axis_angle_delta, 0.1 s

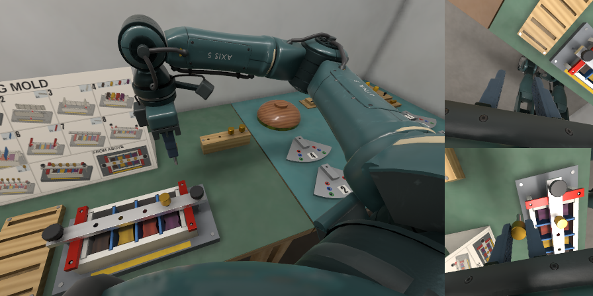R 416 -113 178, 0 -1 -100, -97 24 0, 21. L 328 310 242, 0 0 -100, 16 -99 0, 42. Base. Camera 99 -44 470, 61 -39 -69, -53 -85 0

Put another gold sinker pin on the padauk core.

right position: -3.0 5.3 1.0; rotation: 0.84 0.51 -0.15 0.3; gripper: 0.0
left position: 0.0 0.0 0.0
base: 0.0 0.0 0.0
